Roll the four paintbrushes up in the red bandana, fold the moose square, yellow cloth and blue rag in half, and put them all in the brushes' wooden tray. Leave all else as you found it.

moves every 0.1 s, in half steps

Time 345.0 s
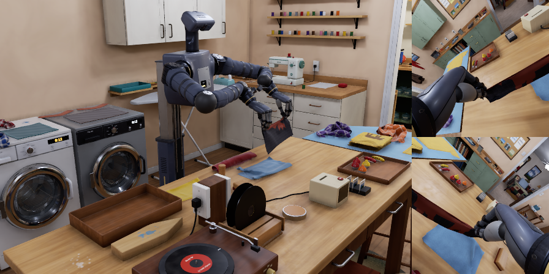C518 R568633700513599492584485447000t514541625i522550625m502549626r487547622l473549609e495590650 L600633750513599492416515552000t517458626i523446627m505451626r487453622l472451609e586591847

R478494425498492496500 L466494432498492496500e519516411
R480496425496492496500 L466496432498492496500e515512413
R480496425496492496500 L466496434498492494500e509512412
R480498425498492496500 L464498434496492494500e503514412
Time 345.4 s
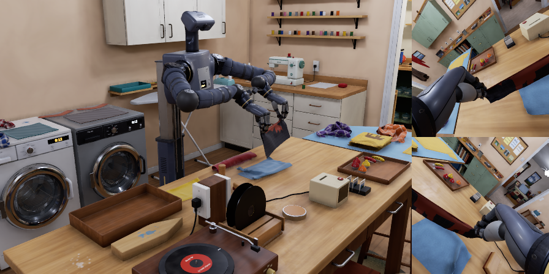C518 R564632683516598491586481453000t514542625i522549625m502549626r487547622l473549609e476587642 L593632735517598491414519547000t517458626i523446627m505451626r487453622l472451609e590595827

R478498425498492494500 L464498432496492496500
R478498425498492494500 L464498432498492496500
R480498425498492496500 L464500432498492494500
R480498425498492496500 L464500432498492494500e481506411
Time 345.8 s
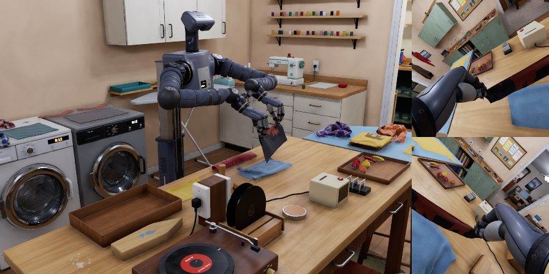C518 R560632666520597491588478459000t514542625i522549625m502549626r487547622l473549609e458583639 L585632719521597491412523541000t517458626i523446627m505451626r487453622l472451609e588598807

R480500425496492494500 L466500434496492496500e477502415
R480500429498492494500 L467500436496492496500e474502422
R482500435498494496500 L467500440498494496500
R483500441498494496500 L471498446498494496500
